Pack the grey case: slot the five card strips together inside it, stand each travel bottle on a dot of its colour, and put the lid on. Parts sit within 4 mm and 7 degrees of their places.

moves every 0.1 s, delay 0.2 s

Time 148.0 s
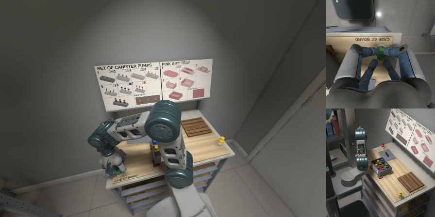C537 R436654318500600500414500551030t500475657i525500658m500524657r475500658e499555306

Rt500504501i495500500m500496501r505500500
hold
Rt500505500r505500500
Rt500504498i493500497m500495498r506500498
Rt500502500i498500500m500498500r501500500
Rt500501500r501500500
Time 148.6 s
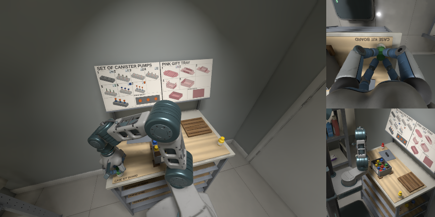C537 R436654318500600500414500551022t500480658i520500658m500521658r480500658e499555306

R500494500i499500500
R500485500m500498499
R501472500i498500499
R501459500r502500499
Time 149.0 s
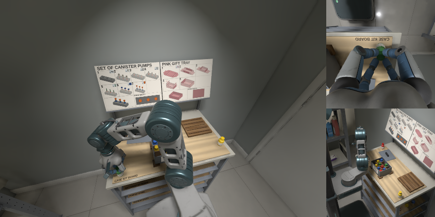C537 R436651318500600500414500551022t500480658i520500658m500521658r480500658e501554306

R505452502t500502499i498500498m500498499
R515453506m500497499e523498501
R528464511i497500498r502500499
R541480516r503500499
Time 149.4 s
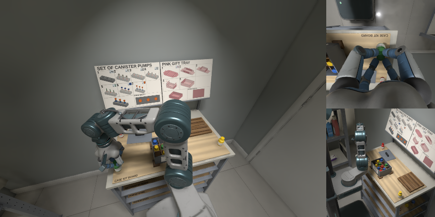C537 R439632319500600500414499551021t500480658i520500657m500520658r480500658e509553305

R547493518i497500499
R549500519
R550502519
R550502519m500496498
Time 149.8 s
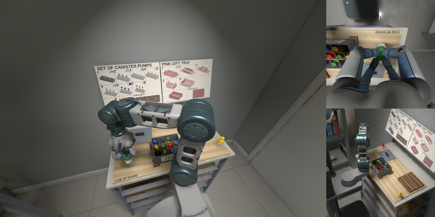C537 R457627326499600500414499551021t500480658i520500657m500520658r480500658e526553304

R549502518500501499500
R547502518t500502499i496500499r503500498
R542502516
R535502513
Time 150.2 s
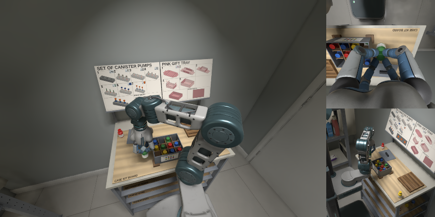C537 R478628334499600500414499552020t500480658i520500657m500520658r480500658e541554300

R525501510
R516501506
R509501503
R503500501r504500499
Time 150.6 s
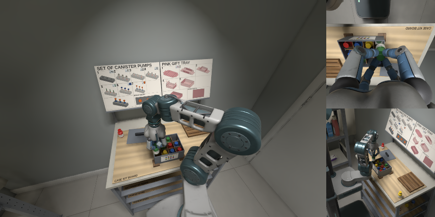C537 R489629339500600500414500552020t500480657i520500658m500520657r480500657e548555297

hold
hold
Rt500503500i496500499m500496499
hold
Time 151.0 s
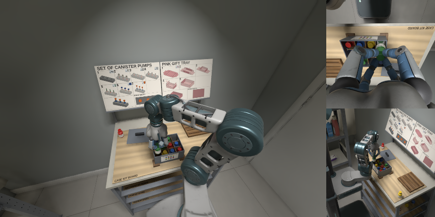C537 R490629339500600500414500552020t500480657i520500658m500520658r480500658e548555297

Rm500495498
Ri495500498m500495498
R500501500
R500509500t500502498
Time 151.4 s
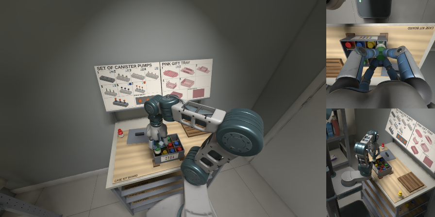C537 R490629339500600500414500552020t500481658i520500658m500520658r480500658e548555297

R500518500
R500525501499500501500
R501528503497500502500i495500497
R503527505493500504500
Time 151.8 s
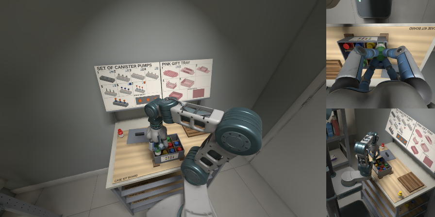C537 R490636339500600500414500552020t500481657i519500658m500520658r480500658e547554298

R505524506490500506500
R504520506490500507500r505500498
R503517504493500505500t500503499m500495497
R501513502496500503500
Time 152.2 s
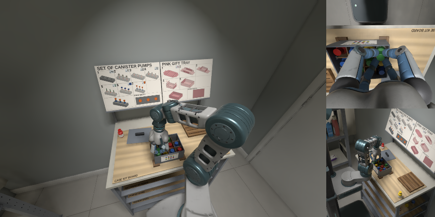C537 R491646341493599487414501552020t500481657i519500657m500520658r480500658e542553302

R501510501499500501500
R501506500
hold
Rm500494498
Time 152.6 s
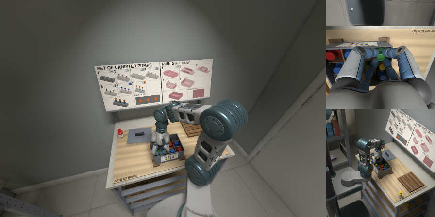C537 R492651341491598484414500551020t500481657i519500657m500520657r481500658e540553305

hold
Ri495500498
hold
Rt500497499i501500498m500501498r498500498
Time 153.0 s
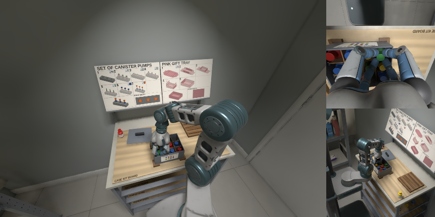C537 R492651341491598484414500551020t500481657i519500657m500519657r481500658e540553305

Rt500495499i502500498m500502498r497500498
Rt500495499i503500498m500503498r497500498
Ri503500500m500503500r497500500
R500494500t500499500i503500501m500503501r497500501
R500483500t500499501i503500502m500503502r498500502
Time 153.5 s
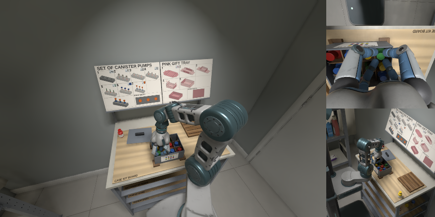C537 R492651341491598484414500551026t500476656i522500655m500521656r478500656e540553305

R494474503
R484470509501500499500t500500501i501500501r499500501
R471477517502500498500
R459489525503500498500
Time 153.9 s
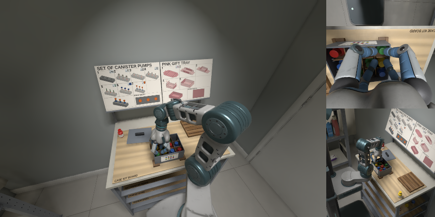C537 R490643342491598485414500552031t500475657i525500657m500525657r475500658e540553304

R452498529503500498500
R450501530503500499500
R450500530503500499500
R450500530503500499500
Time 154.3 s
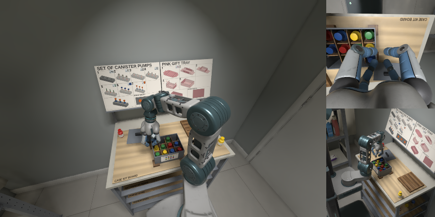C537 R473639352494599488414501551031t500475658i525500657m500525657r475500658e525554315

R449501530504500498500
R449501530504500499500
R450500530504500499500
R450501530504500499500
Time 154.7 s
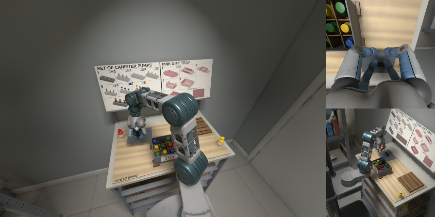C537 R452639365496600492414501551031t500475658i525500657m500525657r475500658e505559326

R450503530504500499500
R451506529504500499500
R456508526503500499500
R463510522503500499500
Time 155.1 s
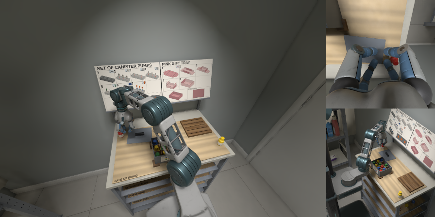C537 R431639378499600496414501551031t500475658i525500657m500525657r475500658e484570335

R473509517
R482507511502500500500
R490504506
hold
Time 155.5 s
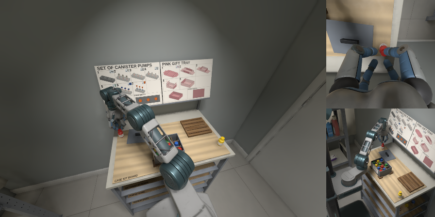C537 R418643386500600499414501551031t500475658i525500657m500525657r475500658e471583339

hold
hold
hold
hold
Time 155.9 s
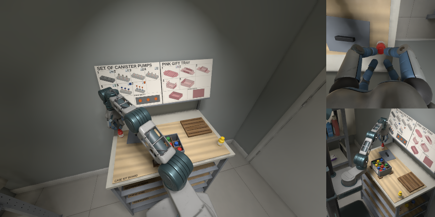C537 R416644387500600500414500551031t500475658i525500657m500525657r475500658e470585339

R500507501
R500514501
R499520501
R499520500
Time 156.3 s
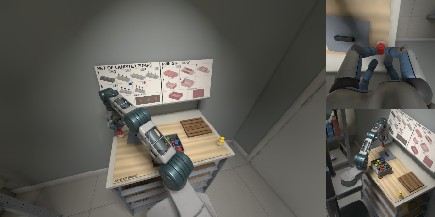C537 R416647387500600500414500551031t500475658i525500657m500525657r475500658e470585339

R500515500
R500509500
R500505500
R500502500
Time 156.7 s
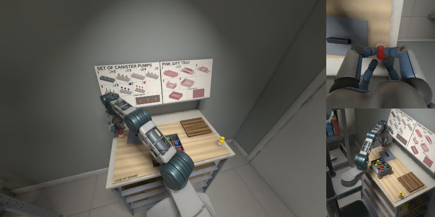C537 R416653387500600500414500551031t500475658i525500657m500525657r475500658e470586340

hold
hold
Rt500505500i495500500m500495500r505500500
hold
Rt500505500i495500500m500495500r505500500
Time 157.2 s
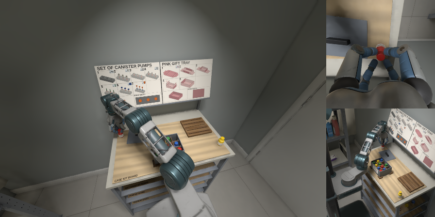C537 R416654387500600500414500551029t500476658i524500657m500524658r476500658e470586340

Rt500507497i489500495m500489495r512500495
Rt500513494i481500490m500481490r520500490
Rt500509495i487500493m500487493r513500493
R500494500t500507497i489500495m500489495r511500495
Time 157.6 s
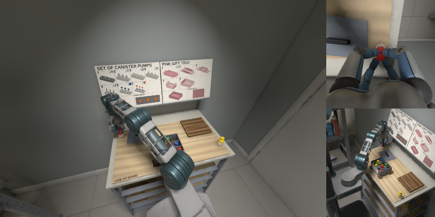C537 R416654387500600500414500551018t500481657i519500657m500519657r482500657e470586340

R500484500t500506497i490500495m500490495r510500495
R500470500i489500495m500489495
R500456499t500507497r511500495
R507450498t500508496i487500494m500487494r513500494
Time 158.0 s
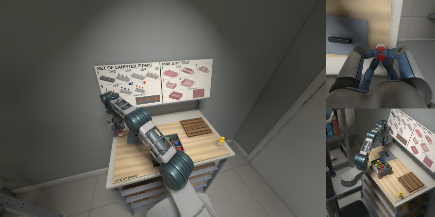C537 R416647387500600500414500551018t500481657i519500657m500519657r482500657e469585339

R517453494t500509496i485500493m500486493r515500493
R530464491
R542480488
R550493486i486500493e547456479
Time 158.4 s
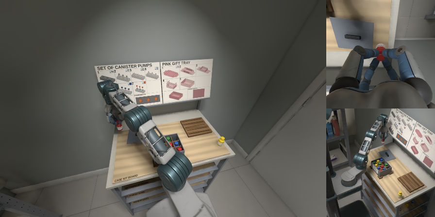C537 R422628385500600500414500551018t500482657i519500657m500519657r482500657e474578337

R553499485e546461476
R551501483t500508496r513500493
R553503484
R554502485
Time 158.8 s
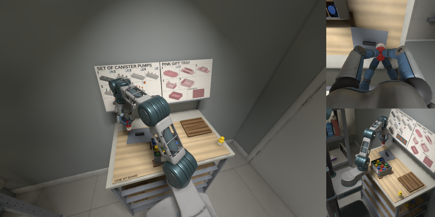C537 R443627379499600501414499551018t500482657i519500657m500519657r482500657e495561327

R553502484
R552502484t500509496r514500493
R553502485
R552501485
